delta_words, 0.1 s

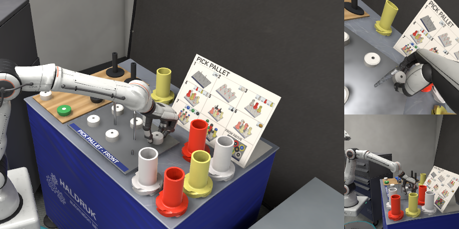R 3 1011 1246, 0 100 0, 70 0 72, 42, tips 21 34 176, 34 97 178, 10 98 178, -14 61 80, -31 59 72. Base. Camera 1053, 4 59 81, 100 -6 0

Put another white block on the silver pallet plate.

R down 4 close 15t502533490i498483495m500485495r500500500l501500501
